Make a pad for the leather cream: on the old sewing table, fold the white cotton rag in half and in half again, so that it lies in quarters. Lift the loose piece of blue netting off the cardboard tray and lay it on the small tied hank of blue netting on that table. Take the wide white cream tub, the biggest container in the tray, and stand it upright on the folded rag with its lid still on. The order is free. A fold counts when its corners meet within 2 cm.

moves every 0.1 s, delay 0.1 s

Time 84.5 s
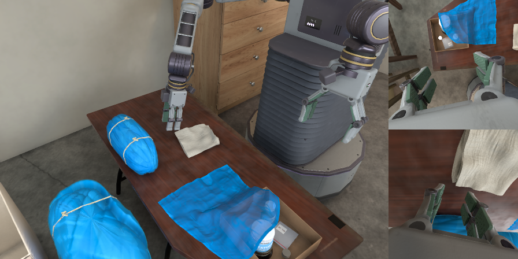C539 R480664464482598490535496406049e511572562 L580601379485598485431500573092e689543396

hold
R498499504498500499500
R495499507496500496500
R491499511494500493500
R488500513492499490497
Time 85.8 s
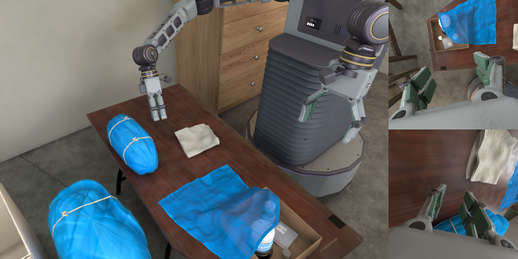C539 R466665478520589459526455415042e511585581 L580601379485598485431500573092e689543396

R485499516489500488500
R487499514490500489500
R490499511493499492500
R495500507495499495500
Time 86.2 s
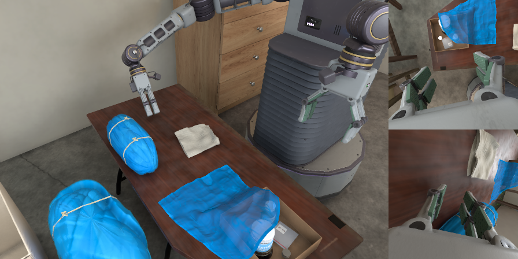C539 R459666485535576445517438424042e512592579 L580601379485598485431500573092e689543396

R498499504
hold
R501498500500500500500
R501498500
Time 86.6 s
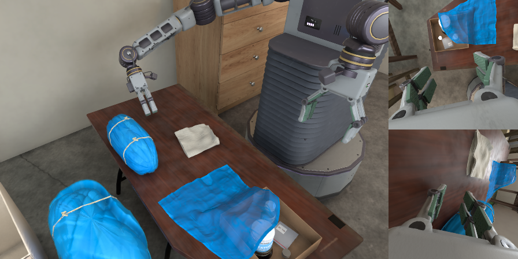C539 R457666487539572442514433427042e513594577 L580601379485598485431500573092e689543396

hold
R501498502501501499497
R506499506503506495500
R510501509506511492500
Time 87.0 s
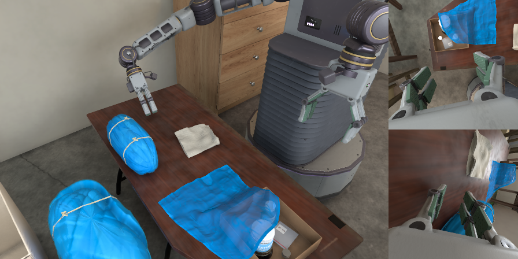C539 R457666487539572442513434426039e513594577 L580601379485598485431500573092e689543396

R512501510507513490500
R511500508508515488497
R506500506511521483500e499495505
R503499502514527478497
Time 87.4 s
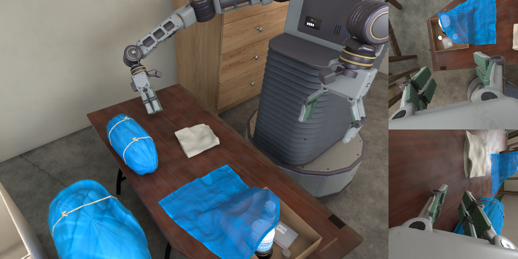C539 R461667491538572442489441420036e513593585 L580601379485598485431500573092e689543396

R501498500516529476500
R501498500516530475500
R501498501516530475500
R501498501516530475500
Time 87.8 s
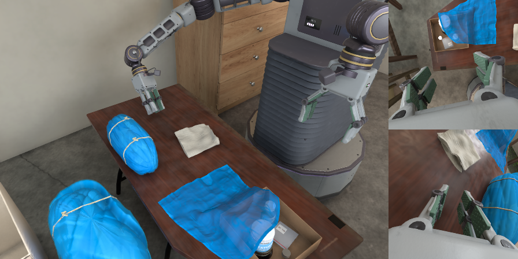C539 R462667491539572442440472425033e512591585 L580601379485598485431500573092e689543396

R501498500517531475500
R501498500517531476495
R501498500516530476500
R500498501516530475492e500495494
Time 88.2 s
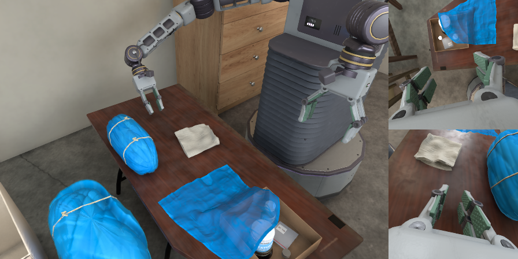C539 R462667491539572442410516459033e512589585 L580601379485598485431500573092e689543396

R500498500516530475500
R501498500516531475500
R502498500517531476497
R501498501517530476500
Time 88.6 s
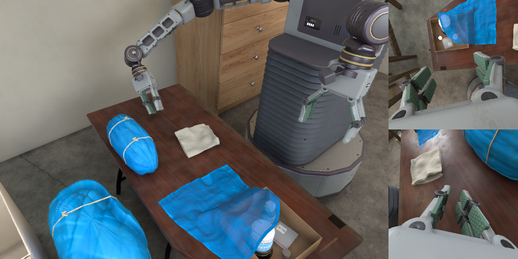C539 R462667491539572442416553509025e511587584 L580601379485598485431500573092e689543396

R501498501516530476500
R504499503513525480500
R507500507510518485500
R510501509507514488500
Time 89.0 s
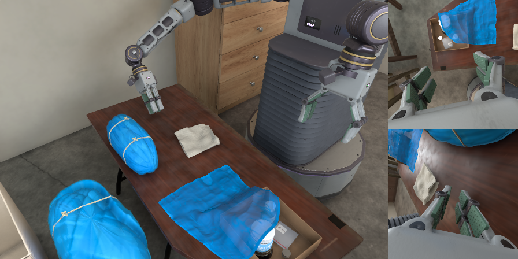C539 R462667491538572442446568550022e511585585 L580601379485598485431500573092e689543396

R509500508506512491500e500493508
R506499505504507494500
hold
hold
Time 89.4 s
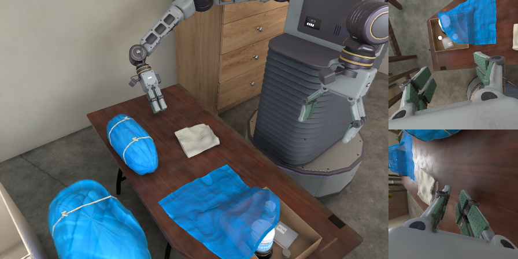C539 R465668494538572442470569566022e511582589 L580601379485598485431500573092e689543396

hold
R504496494500500502500
R509493486501500505507
R516488476502499508500
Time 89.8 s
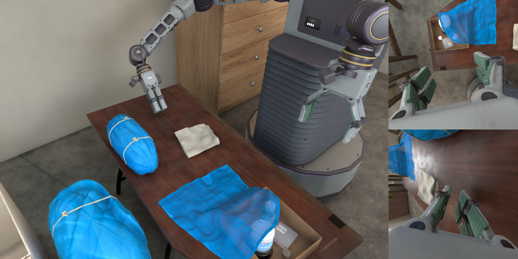C539 R466668494538572442470569566022e511582589 L580601379485598485431500573092e689543396

R521485468503499510514
R523482462503499512500
R524482460502499513507
R526482459502499513500
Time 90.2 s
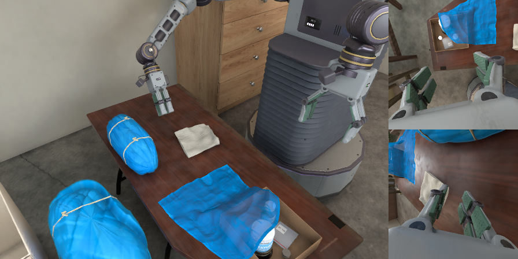C539 R474663481528579446460561568036e510575587 L580601379485598485431500573092e689543396

R526484459503499512506e499475470
R525485458503499512500
R524487457503499513505
R523491457503499513500
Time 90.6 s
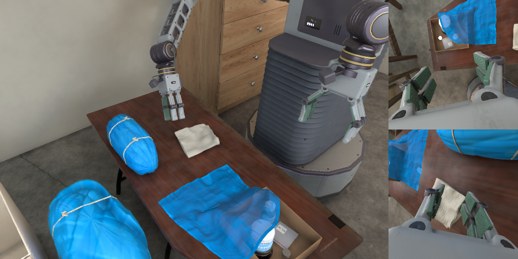C539 R484656462514585449448550570049e510564577 L580601379485598485431500573092e689543396

R522493456503499513504e509485454
R521497455503499512500e510497454
R520500455502499512503e512502452
R519502454502499512500e517501448
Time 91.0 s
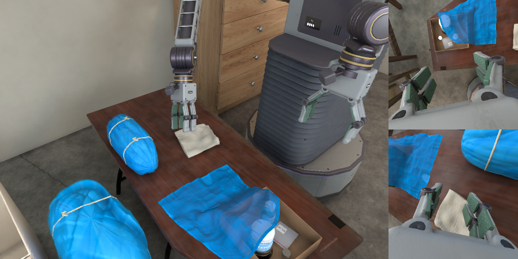C539 R492654445500588453440537571058e514557558 L580601379485598485431500573092e689543396

R519506454502499512503e519509450
R518508454502499512500e522515450
R516510454502499512500
R516510455503500512500e531523449
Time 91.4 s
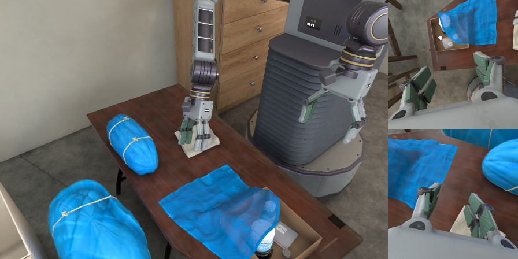C539 R501657422483588457432522570064e522559537 L580601378485598485431500573092e689543396

R516509455502500511505e531533455
R514509459502499510500e534534460 Le497499500
R512509464502499510500e538532461
R510506471501500508500e535529470
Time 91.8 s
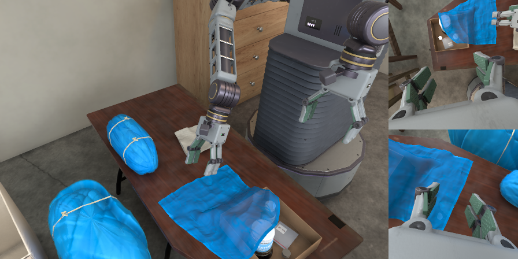C539 R508661402470586460429508570070e535570517 L580601378485598486431500573092e689543396

R507504479500500506500e528526480
R502502490e517518489
R501501499500500501500e507511496
hold
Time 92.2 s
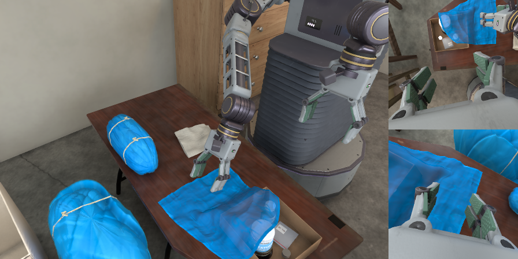C539 R511664392462584461428500570070e546579508 L580601378485598486431500573092e689542396

hold
hold
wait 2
R500498503
hold
